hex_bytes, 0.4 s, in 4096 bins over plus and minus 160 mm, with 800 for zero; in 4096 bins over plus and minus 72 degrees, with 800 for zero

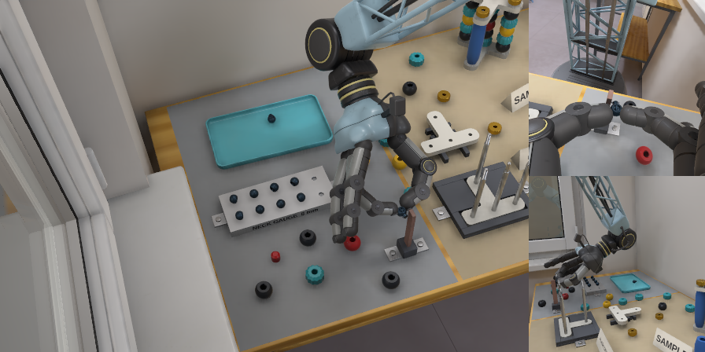R 141 838 587, 28 48 -83, -91 -15 -39, 7, tips 0 -17 158, 30 101 174, 0 14 161, -30 95 177. Base. Camera 1715, -6 78 62, 100 8 0

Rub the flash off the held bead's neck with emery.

8167FE7DE80C7FB7FBFFF800800800800800800800800800800800800800800800
